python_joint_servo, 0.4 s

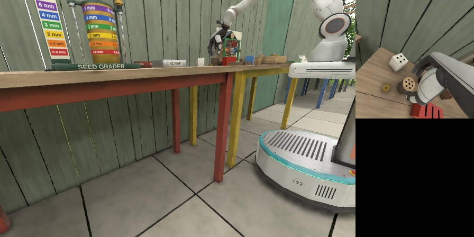R joints -7 26 87 -33 39 27, 776 62 906, 1 1 -100, 97 -25 1, 70, tips 21 21 176, 33 112 178, 9 112 178, -14 57 94, -30 56 84. Torso joints 399. Base. Camera -35 1263 807, 69 -64 -33, -68 -73 -2
arm.servo_j([-0.125, 0.452, 1.519, -0.579, 0.684, 0.474])
arm.gripper.move(0.070)
arm.move_thumb(0.021, 0.021, 0.176)
arm.move_index(0.033, 0.112, 0.178)
arm.move_middle(0.009, 0.112, 0.178)
arm.move_ring(-0.014, 0.057, 0.094)
arm.move_little(-0.030, 0.056, 0.084)
torso.move(0.399)
base.move(0.000, 0.000, 0.000)

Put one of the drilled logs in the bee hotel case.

arm.servo_j([-0.127, 0.476, 1.523, -0.583, 0.664, 0.494])
arm.move_ring(-0.014, 0.056, 0.093)
arm.move_little(-0.030, 0.055, 0.084)
